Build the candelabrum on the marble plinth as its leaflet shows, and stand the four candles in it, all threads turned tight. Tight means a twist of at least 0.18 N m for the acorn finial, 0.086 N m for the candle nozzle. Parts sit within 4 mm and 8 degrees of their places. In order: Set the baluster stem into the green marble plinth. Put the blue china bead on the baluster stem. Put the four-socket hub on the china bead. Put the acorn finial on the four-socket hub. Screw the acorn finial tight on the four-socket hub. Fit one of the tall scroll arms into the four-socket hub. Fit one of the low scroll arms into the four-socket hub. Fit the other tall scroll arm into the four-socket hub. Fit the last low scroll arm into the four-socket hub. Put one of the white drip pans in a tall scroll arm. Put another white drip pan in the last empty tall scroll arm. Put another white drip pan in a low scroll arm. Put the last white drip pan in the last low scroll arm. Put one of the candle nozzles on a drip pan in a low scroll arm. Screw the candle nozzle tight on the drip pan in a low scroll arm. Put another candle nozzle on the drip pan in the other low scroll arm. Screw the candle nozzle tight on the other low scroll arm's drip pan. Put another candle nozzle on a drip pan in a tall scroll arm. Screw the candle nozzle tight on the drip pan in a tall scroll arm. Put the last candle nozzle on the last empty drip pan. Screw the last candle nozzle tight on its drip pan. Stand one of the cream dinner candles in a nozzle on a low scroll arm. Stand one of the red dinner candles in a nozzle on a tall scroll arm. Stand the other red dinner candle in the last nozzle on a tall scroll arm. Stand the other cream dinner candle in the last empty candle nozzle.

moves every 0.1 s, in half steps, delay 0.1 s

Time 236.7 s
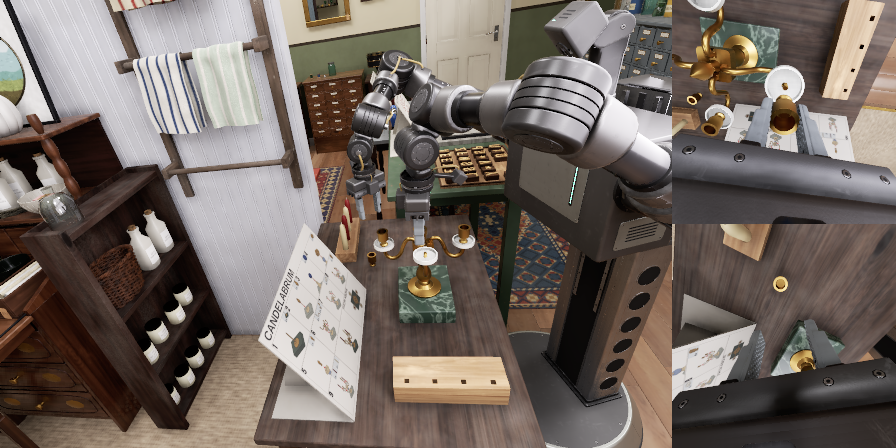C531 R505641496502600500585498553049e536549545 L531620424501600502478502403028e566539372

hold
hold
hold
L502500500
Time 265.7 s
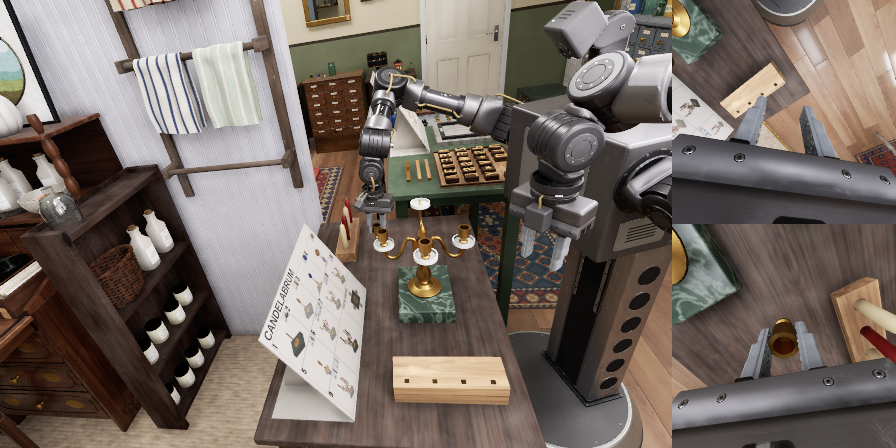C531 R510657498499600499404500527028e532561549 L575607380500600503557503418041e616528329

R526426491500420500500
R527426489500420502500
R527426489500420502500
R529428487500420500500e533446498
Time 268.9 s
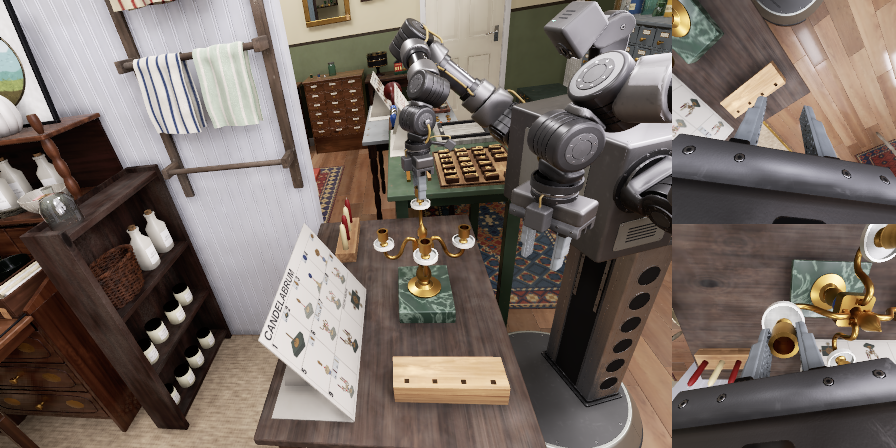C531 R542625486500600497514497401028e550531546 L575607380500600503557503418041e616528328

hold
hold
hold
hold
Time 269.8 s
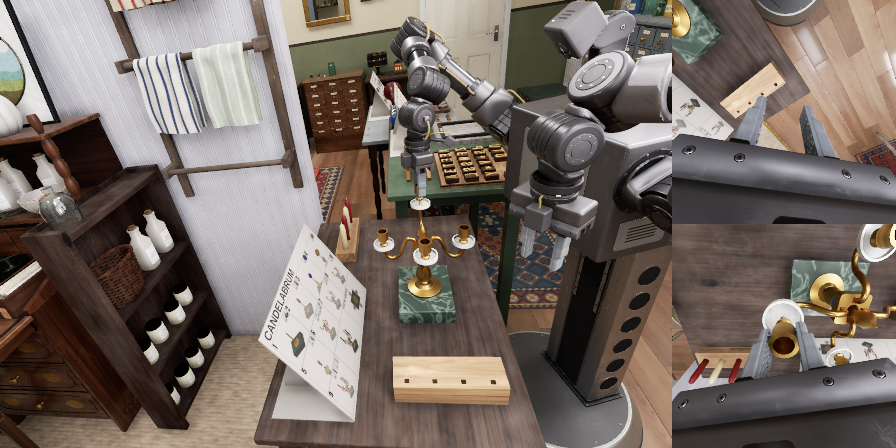C531 R542622486500600497515497401028e551530547 L575607380500600503557503418041e616528329

R486494501
hold
hold
hold
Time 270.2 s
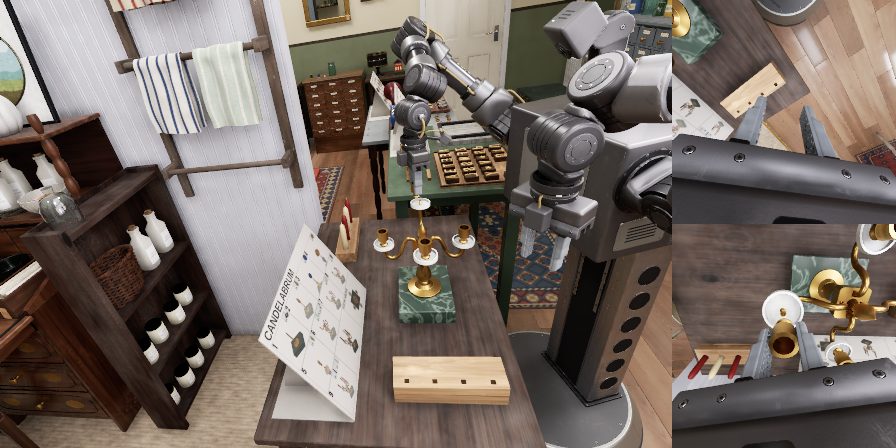C531 R539621486500600497515497401028e551530547 L575607380500600503557503418041e616528328

hold
hold
R502500500
R506502501
R510502500
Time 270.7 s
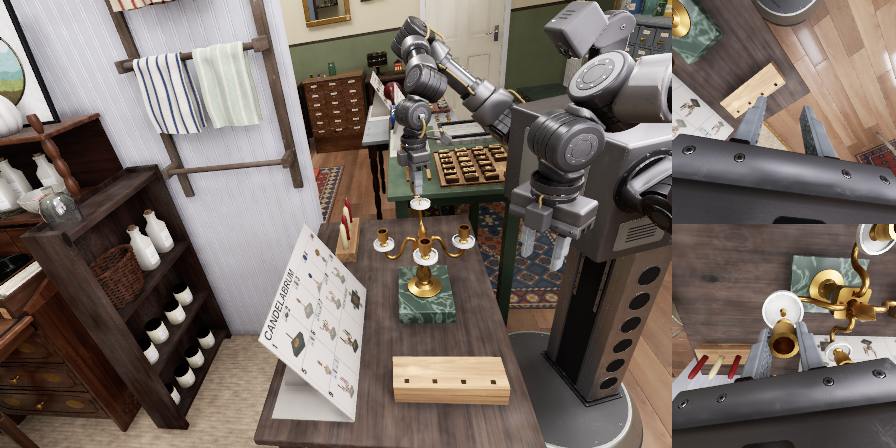C531 R539621486500600497515497401028e551530547 L575607380500600503557503418041e616528328

R510504500
R510506500
R508508499498500500500
R506508499
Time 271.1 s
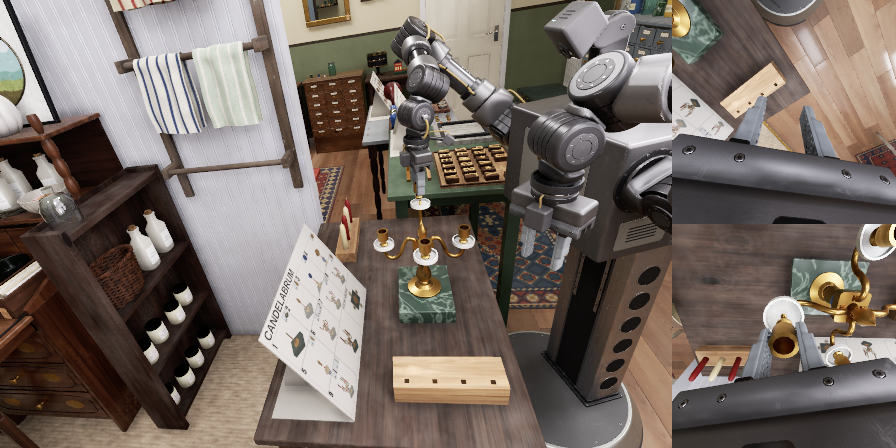C531 R541622486500600497515497401028e551530547 L575607380500600503557503418041e616528328

R502508500
R500510500
R500512500
R500512500
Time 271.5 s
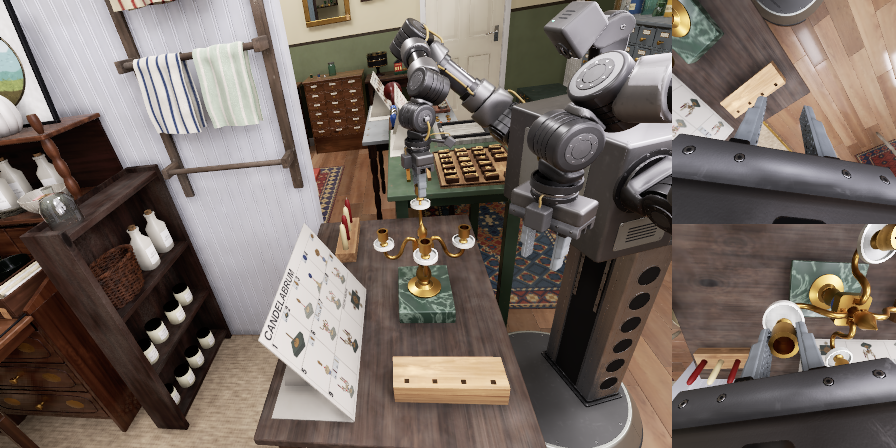C531 R542624486500600496515496401028e550531548 L575607380500600503557503418041e616528328

R500512500
R500510500
R500510500
R500508500
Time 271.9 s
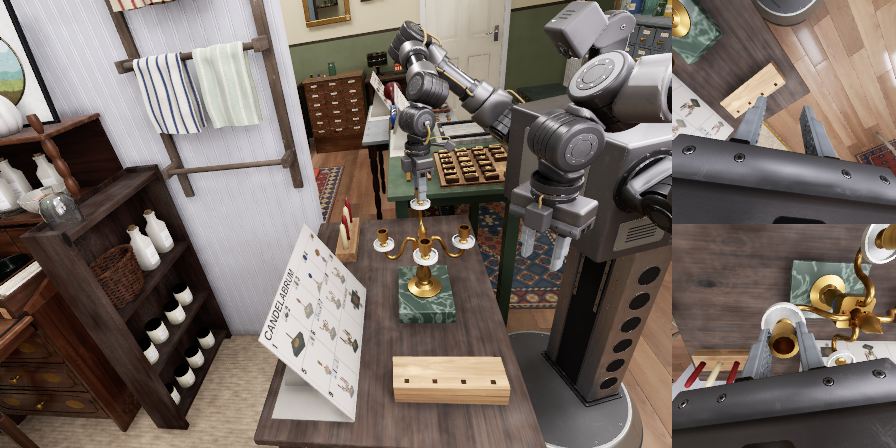C531 R542626486500600496515496401028e548532547 L575607380500600503557503418041e616528328

hold
R500498500
hold
hold
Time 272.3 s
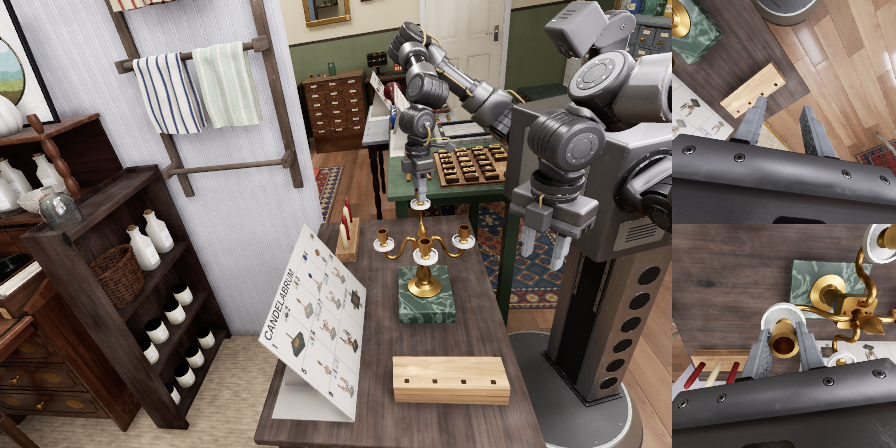C531 R542627486500600496515496401028e548533547 L575607380500600503557503418041e616528329

hold
R502500500
hold
R500500500500516500500
R500500500500546500500
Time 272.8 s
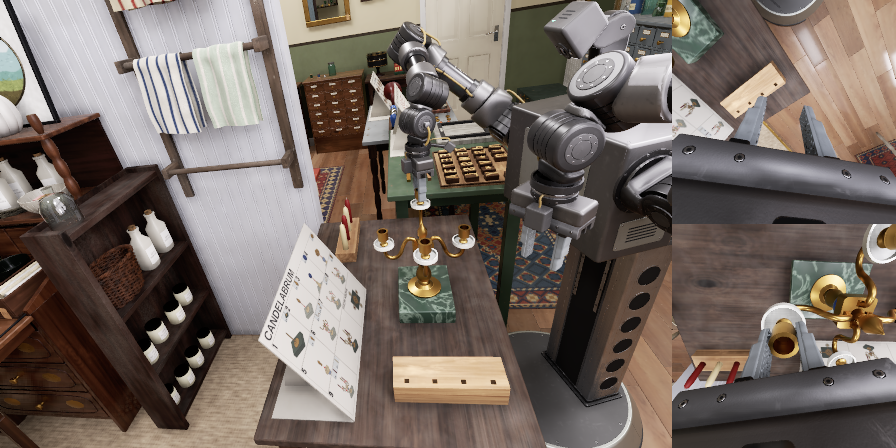C531 R542627486500600496515496401028e548533547 L575607380500600503557503418041e616528328

R500500500498580498500
R500500500499608496500e502498498
R500500500499620496500
R500500500499626496500
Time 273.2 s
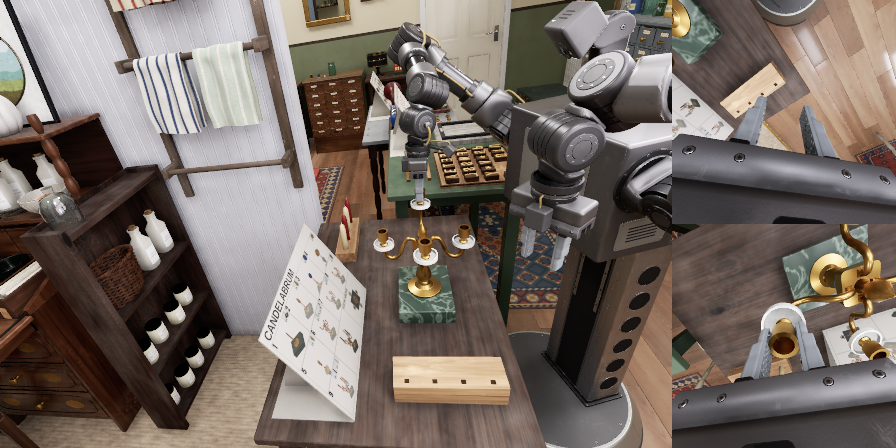C531 R542627486499600496468496405028e548533547 L575607380500600503557503418041e616528328

R502500500499626496500e502498498
R500500500499626496500
R500500500499626496500
R500500500499626496500e500498498
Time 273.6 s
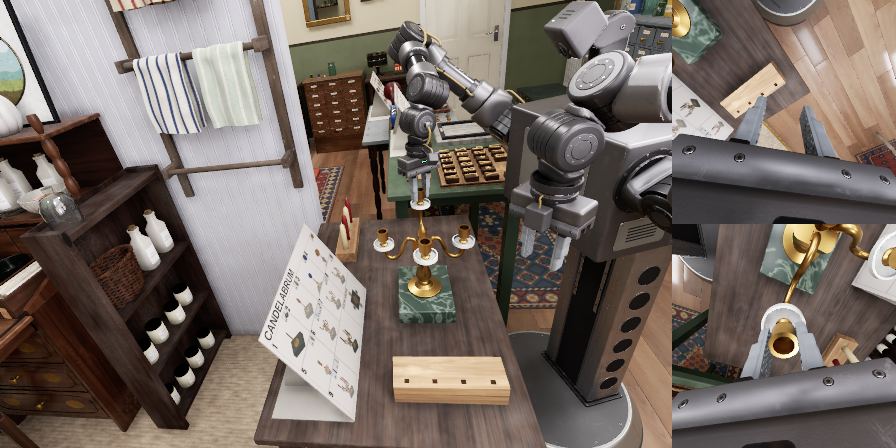C531 R542627486499600496407498464028e548532547 L575607380500600503557503418041e616528329

R500500500499626496500
R500500500499628494500e503496496
R500500500499628494500
R500500500499626496500
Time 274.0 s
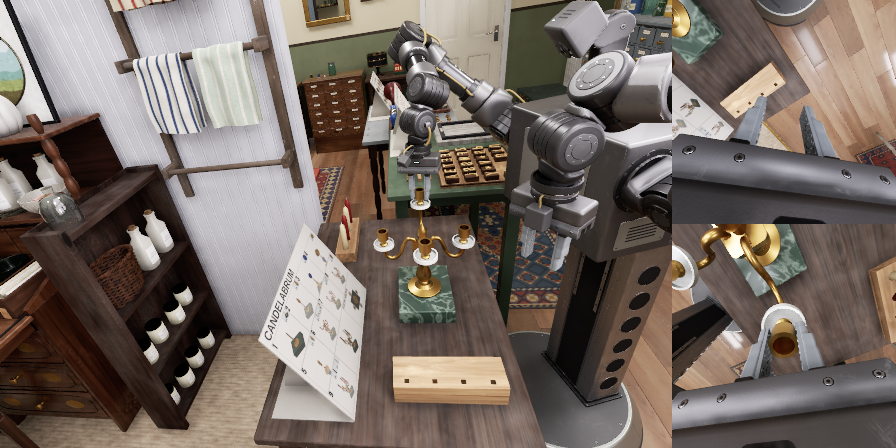C531 R542627486499600496412501548028e548532547 L575607380500600503557503418041e616528328

R502500498499626496500e502498498
R502500498499626496500
R500500498499626496500
R500500500499626496500e502498498
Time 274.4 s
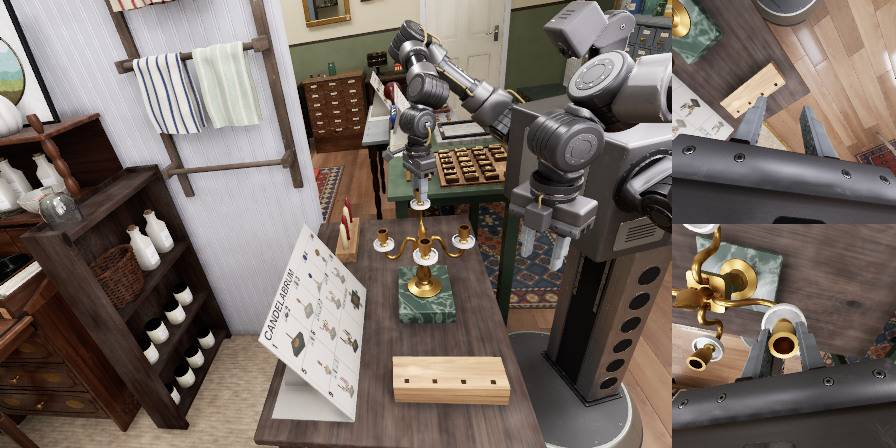C531 R542627486499600496480503598028e549532546 L575607380500600503557503418041e616528328

R500500500499628496500
R500500500499626496500
R500500500499628496500e502498500
R500500500499628496500
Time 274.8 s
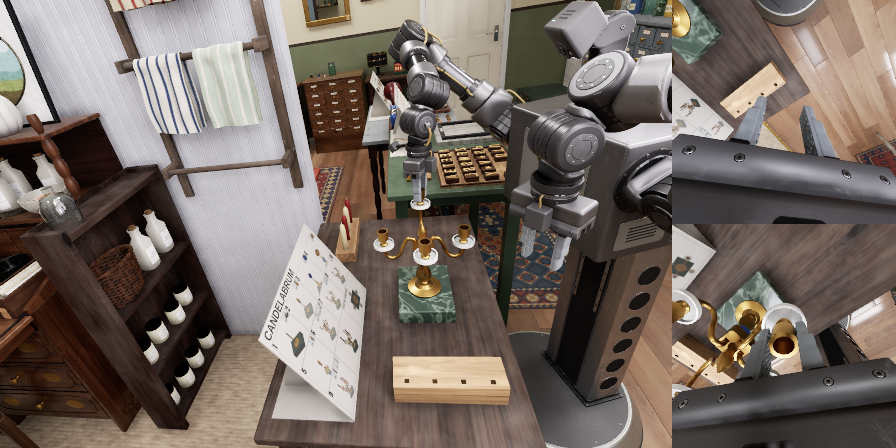C531 R542627486499600497562503578028e549532546 L575607380500600503557503418041e616528328

R500500500499626496500e504496499
R500500500499626496500
R500500500499626496500
R500500500497626495500e502498500
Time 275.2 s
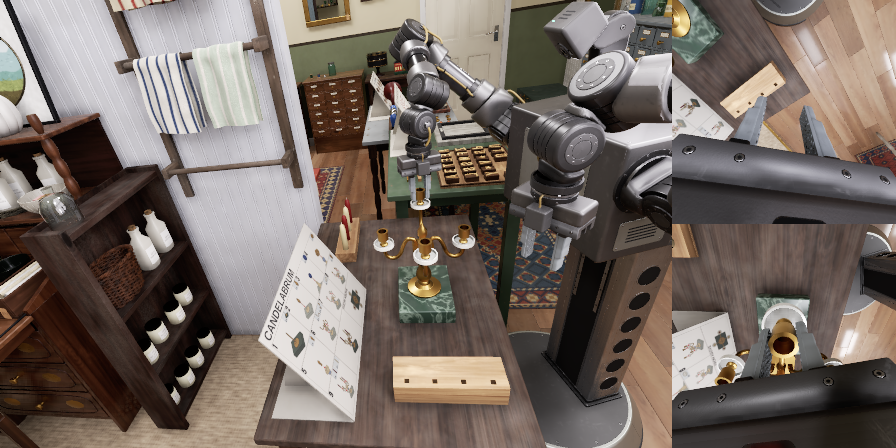C531 R542627486499600497600501503028e549531546 L575607380500600503557503418041e616528329

R500500500497616495500
R500500500499596496500
R500500500498564498500
R500500500500530498500
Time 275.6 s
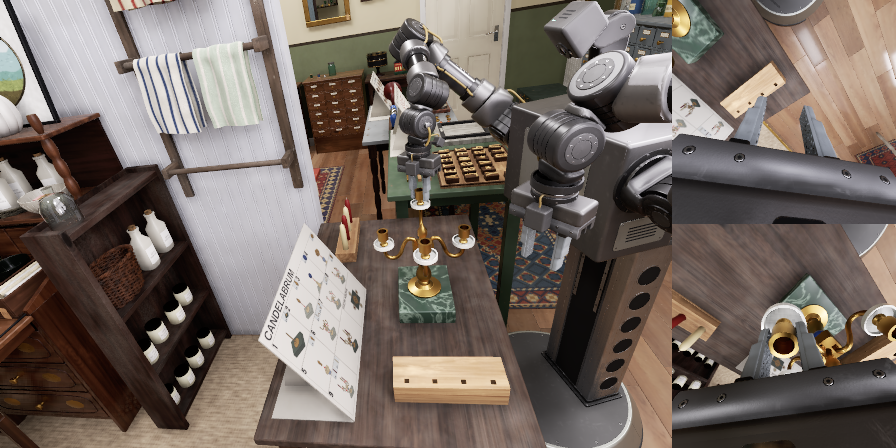C531 R542627486499600496573498432028e549531546 L575607380500600503557503418041e616528328

R500500500500510500500
hold
hold
R500500500500500500510
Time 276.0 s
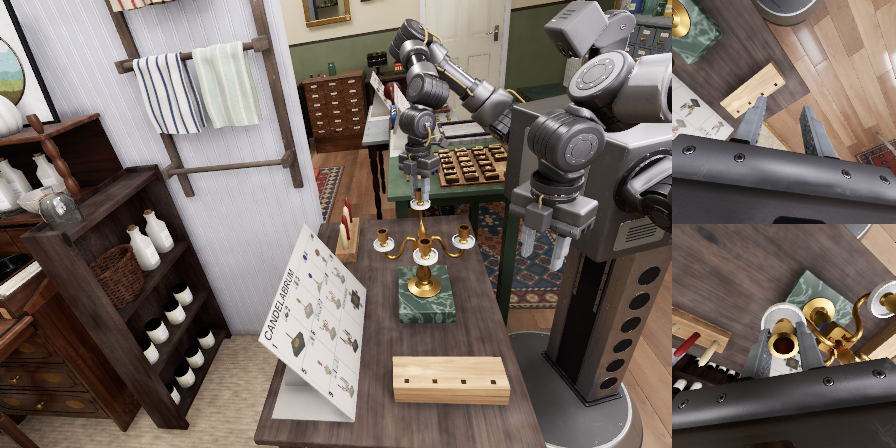C531 R542627486499600496562498422028e549531546 L575607380500600503557503418041e616528328

hold
hold
hold
R502500500500494500500
R502500500500468500500
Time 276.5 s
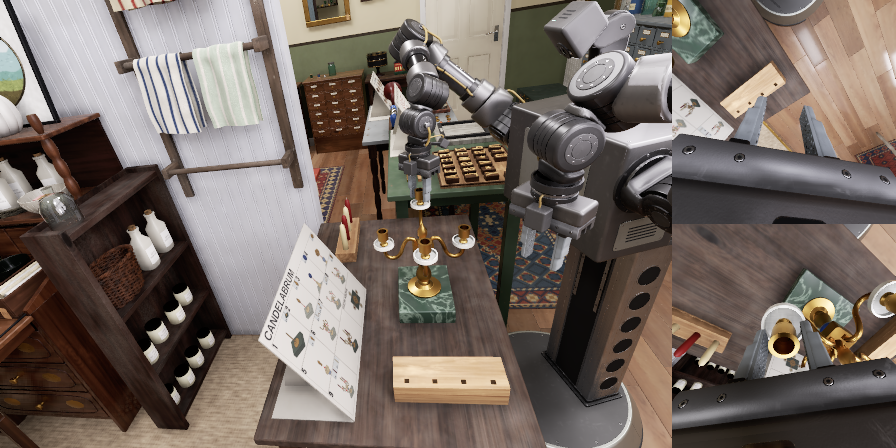C531 R542627486499600496562498422038e549531546 L575607380500600503557503418041e616528328

R500500500500436502500e502498498
R500500500501404504500
R500498500501384504500
R500500500501374504500e500502500
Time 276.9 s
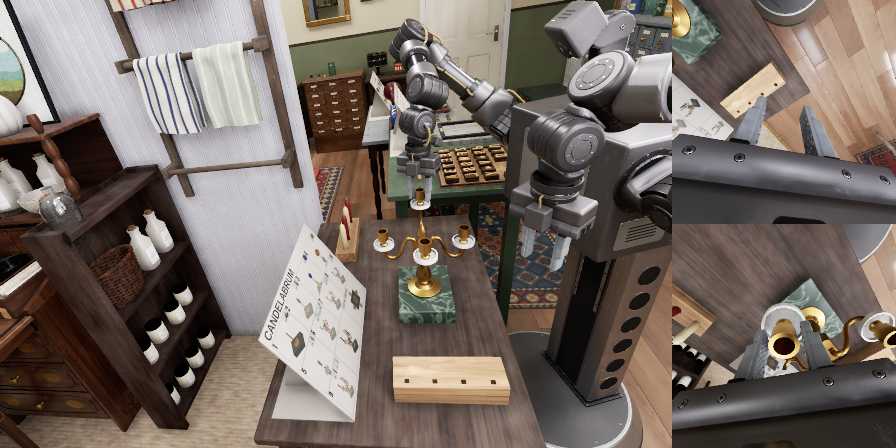C531 R542627486500600496582498443038e549531546 L575607380500600503557503418041e616528328

R500500500501372504500
R500500500501374504500
R502498500501372504500e500500502
R500500500499374504500
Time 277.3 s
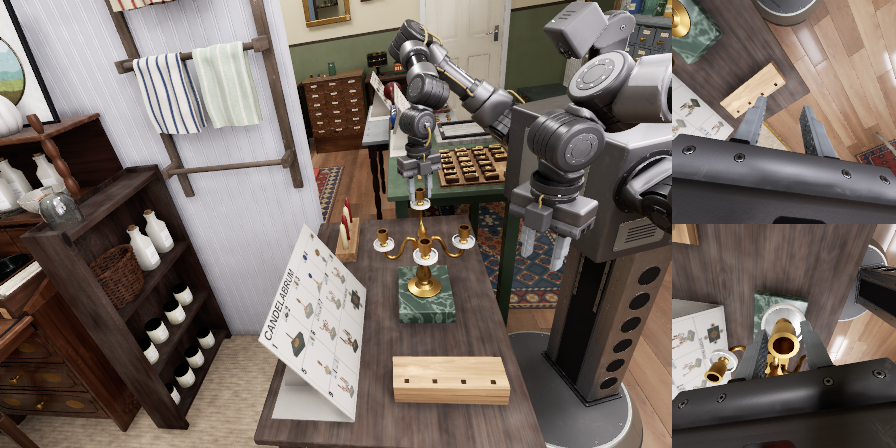C531 R542627486500600497597501525038e549532546 L575607380500600503557503418041e616528329

R500500500499372504500e502498500
R500500500501372504500
R500500500501372506500
R500500500501372506500e500502502
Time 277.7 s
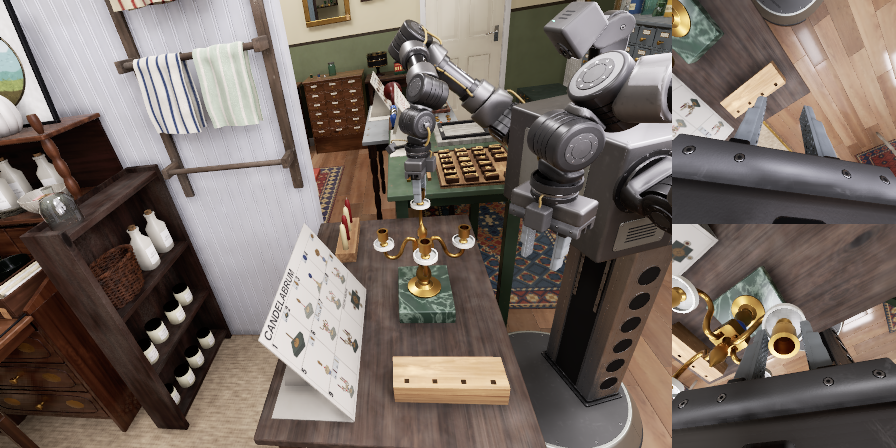C531 R542627486500600497533503594038e549532546 L575607380500600503557503418041e616528329

R500500500499374504500
R500500500501372504500e500498500
R500500500501372504500
R500500500501372504500e500498500
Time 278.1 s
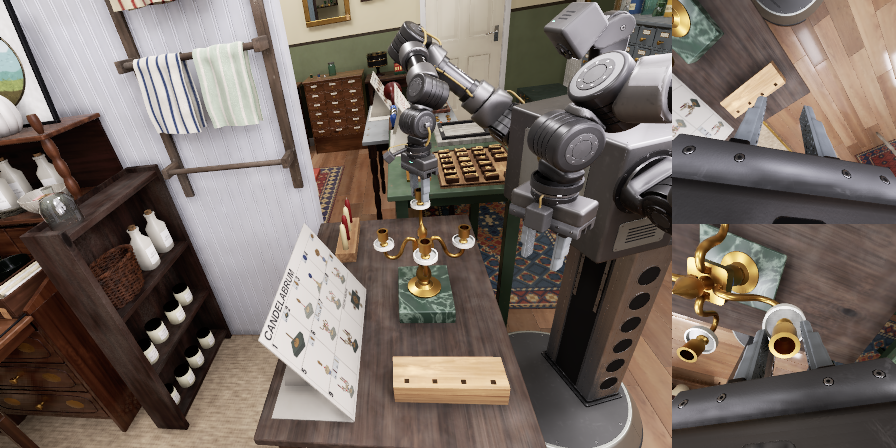C531 R542627486500600496448503585038e548532546 L575607380500600503557503418041e616528329

R500500500499374504500
R500500500499372504500e502500502
R502500500501374504500
R502500500501372506500
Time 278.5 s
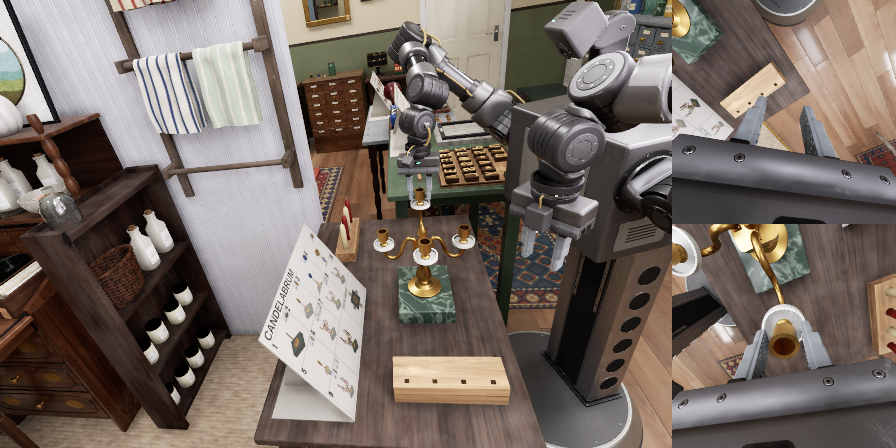C531 R542627486500600496401500515038e548533547 L575607380500600503557503418041e616528329

R500500500501372504500e500500502
R500500500501372504500
R500498500501372504500
R500500500501372504500e498500502
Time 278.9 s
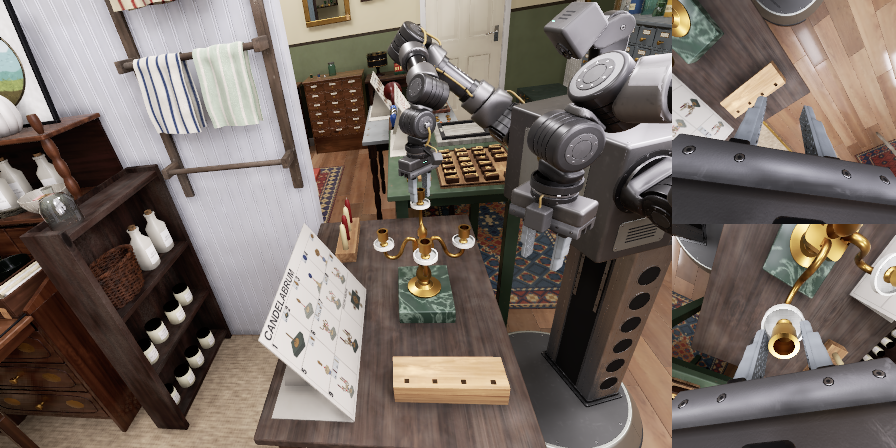C531 R542627486499600497426497433038e548533546 L575607380500600503557503418041e616528329

R500500500501376504500
R500500500501394504500
R500500500500418502479e500500502
R500500500500454502500
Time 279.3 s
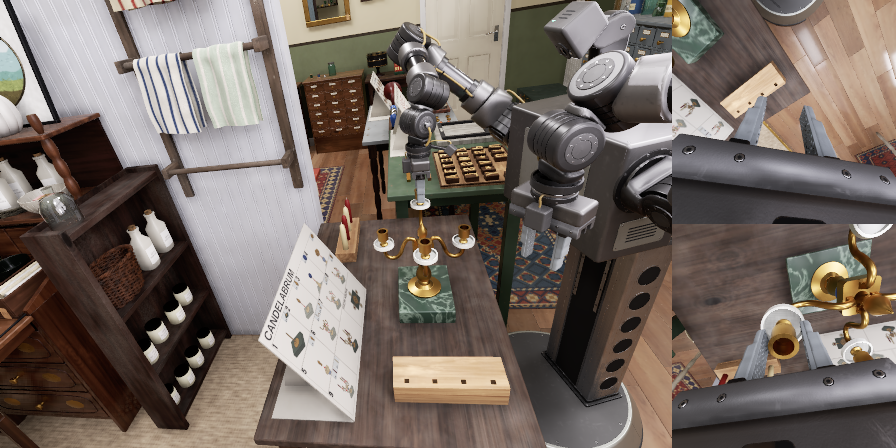C531 R542627486499600497499497400038e548533546 L575607380500600503557503418041e616528328

hold
hold
R500500500500500500500
hold
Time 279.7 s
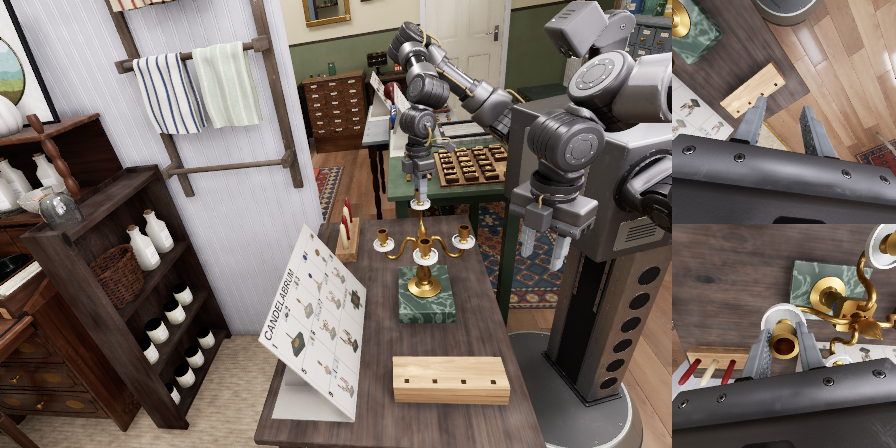C531 R542627486499600496520497402028e548533546 L575607380500600503557503418041e616528328

R500500500500506500500
R500500500500532498500
R500500500498564498500
R500500500499596496500e502500500
R500500500499614496500
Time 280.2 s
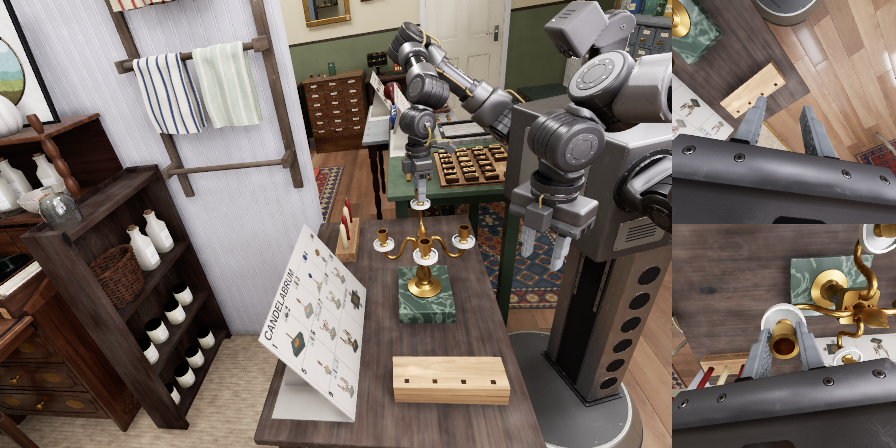C531 R542627486499600496499496400028e548533547 L575607380500600503557503418041e616528328

R500498500499624496500
R500500500499626496500e502498498
R500500500499628496500
R500498500499628496500
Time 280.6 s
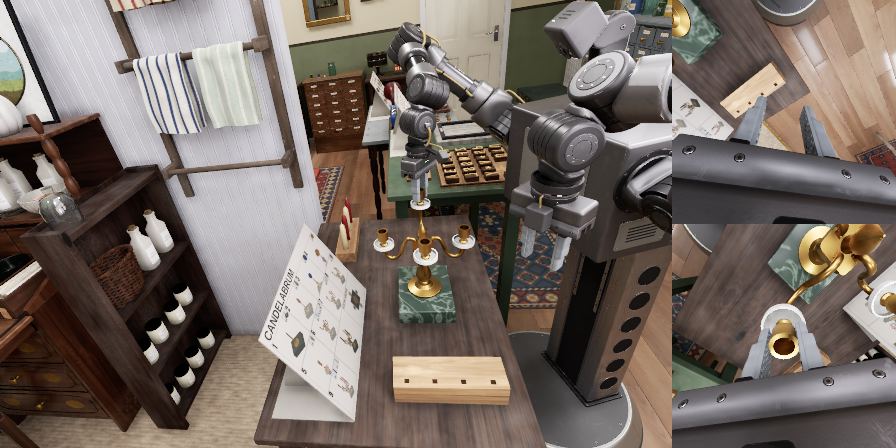C531 R542627486499600497426497433028e548533546 L575607380500600503557503418041e616528328

R502498500499628496500e502498500
R500500500499626496500
R502500500499628496500e504496501
R500500500499628496500
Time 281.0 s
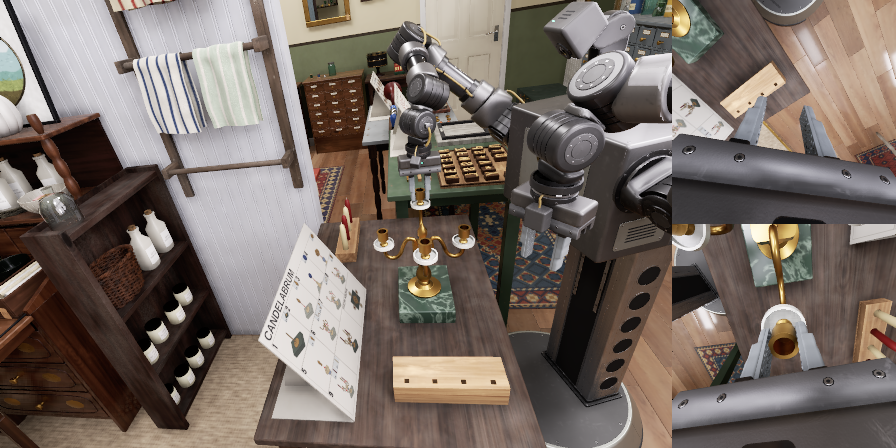C531 R542627486499600497401500514028e548533546 L575607380500600503557503418041e616528329

R500500500499628496500e502496500
R500498500499626496500
R502500500499628496500e502496500
R502500500499628496500
